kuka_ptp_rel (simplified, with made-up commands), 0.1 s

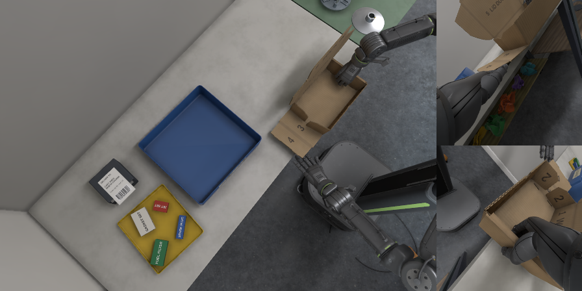R joints 43 33 -73 96 58 -69 -36, 420 -94 863, 5 -36 -93, -4 93 -36, 6, tips 14 32 102, 18 50 103, 3 51 103, -10 51 101, -23 52 91. L joints -44 47 0 113 50 -17 -17, 297 312 831, 16 -6 -99, -90 41 -17, 24, tips 47 -87 63, 22 -119 83, 4 -128 87, -15 -119 85, -34 -104 71. Torso joints 850. Base. Camera 438 705 1986, 17 -20 -96, -76 -65 1

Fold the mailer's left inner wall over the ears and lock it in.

R: PTP_REL {A1 0.02, A2 0.03, A3 0.01, A4 0.07, A5 0.02, A6 -0.05, A7 0.03}
R: GRIP(0.0)
L: PTP_REL {A1 0.03, A2 3.98, A3 1.00, A4 1.71, A5 2.81, A6 -2.84, A7 -0.21}
L: GRIP(24.4)
L: SET_ring({ring_x 0.6, ring_y 3.1, ring_z 3.1})
